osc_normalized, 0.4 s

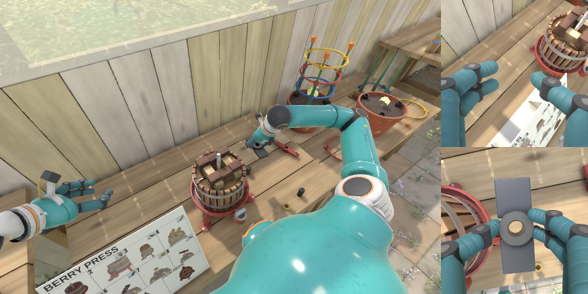R 454 -243 270, 37 -8 -93, -16 -99 2, 30, tips 0 -23 144, 12 23 146, -12 25 146. L 446 303 443, 50 -59 -64, -77 -64 -1, 37, tips 0 28 145, 12 -26 146, -12 -26 146. Base. Camera 58 182 905, 55 -35 -75, -55 -84 -1

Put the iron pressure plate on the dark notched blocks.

[-0.161, 0.393, 0.378, -0.006, 0.011, 0.093, 0.76, 0.000, 0.000, 0.000, 0.000, 0.000, 0.000, 0.000, 0.000, 0.000, 0.000, 0.000, 0.000, 0.000, 0.000, 0.000, 0.41, 0.000, 0.000, 0.000, 0.000, 0.000, 0.000, 0.000, 0.000, 0.000, 0.000, 0.000, 0.000]
